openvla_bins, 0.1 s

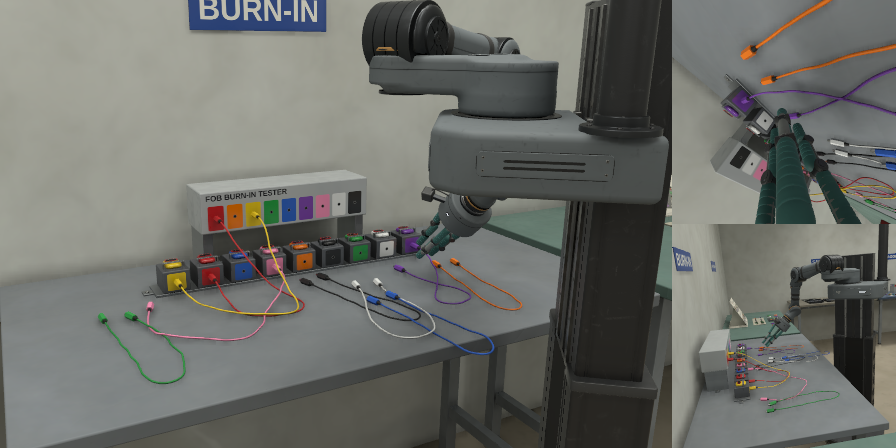R 211 57 1538, -40 51 76, 38 85 -37, 28. Base. Camera 526, 0 -96 -26

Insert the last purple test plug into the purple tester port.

126 133 128 129 127 128 55 128 128 128
